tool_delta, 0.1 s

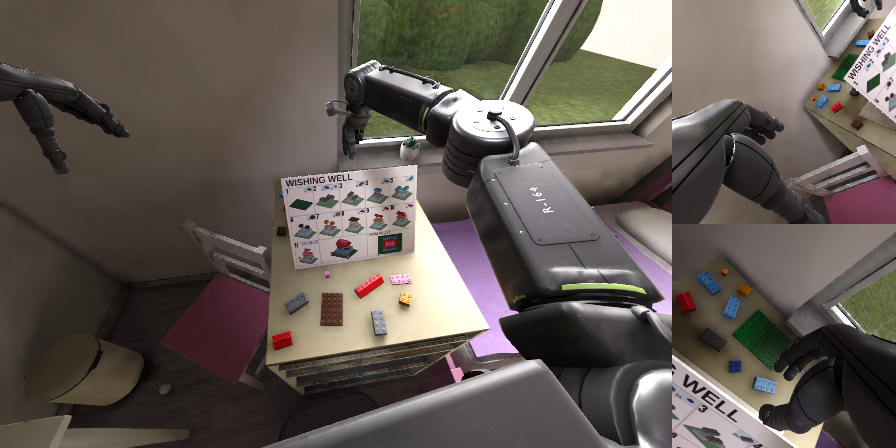R 41 355 594, 5 97 -26, -17 26 95, 34, tips 13 16 104, 20 62 106, 5 62 105, -8 34 56, -18 32 50. L -352 169 299, 0 100 0, -15 0 -99, 81, tips 13 10 103, 18 -89 104, 3 -90 105, -11 -90 102, -24 -88 86. Base. Head -14 48. Camera 1479, 0 75 66, 100 0 0

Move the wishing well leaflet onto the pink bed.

R502496499500500500499t500500500i500500500r500500500l500500500 L499504499500500500500 B499501499
